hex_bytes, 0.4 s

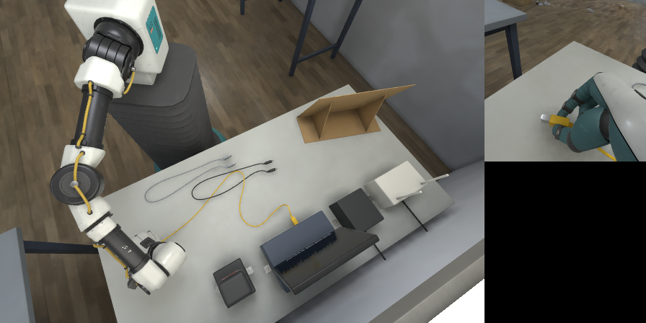R -354 851 5, -39 88 -28, -70 -9 71, 1, tips 16 34 124, 17 57 125, 6 44 65, -9 40 58, -21 40 52. Base. Camera 1682, 1 92 39, 100 -1 0

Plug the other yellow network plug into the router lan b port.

66F68051698982B680FFF80079E82B7E286183680180D7FA7FA8217EB7FB80D7F6800800800
